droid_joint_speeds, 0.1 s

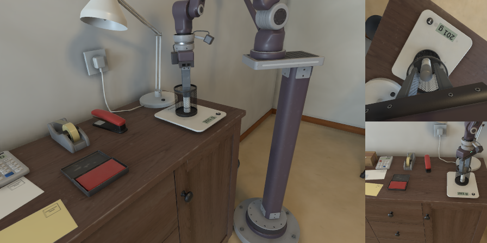R joints -15 36 13 127 -24 19 48, 433 98 100, 0 0 -100, 0 100 0, 35. Camera 492 833 353, -5 -89 -45, -100 8 -5

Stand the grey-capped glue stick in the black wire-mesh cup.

[0.00, 0.00, 0.00, 0.00, 0.00, 0.00, 0.00, 0.68]
